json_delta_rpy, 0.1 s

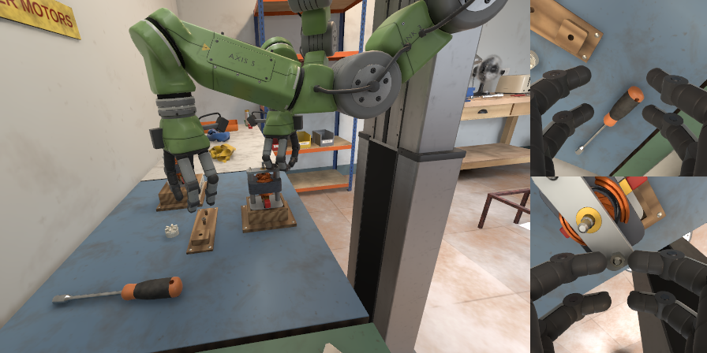R 214 23 961, 0 0 -100, -53 -85 0, 14, tips 18 -16 130, 18 15 130, -18 14 130, -18 -14 130. L 411 175 981, 0 0 -100, -54 84 0, 45, tips 18 30 146, 18 -31 147, -18 -30 146, -18 30 147. Base. Camera 311 593 1174, -8 -93 -37, -99 11 -6

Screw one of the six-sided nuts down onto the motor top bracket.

{"right": {"position": {"x": -0.8, "y": -4.5, "z": 0.3}, "rotation": {"roll": -0.1, "pitch": 0.1, "yaw": 12.7}, "grip": 0.12}, "left": {"position": {"x": 0.0, "y": -0.3, "z": 0.0}}}
